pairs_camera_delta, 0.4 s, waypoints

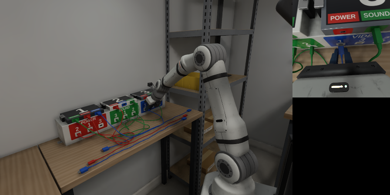R 13 74 1142, -36 62 69, 74 -26 62, 18. Camera 481, -5 -95 -31

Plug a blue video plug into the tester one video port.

position x=-7 y=-1 z=+8 rotation rx=+0.1 ry=+0.0 rz=+0.1 grip=-18
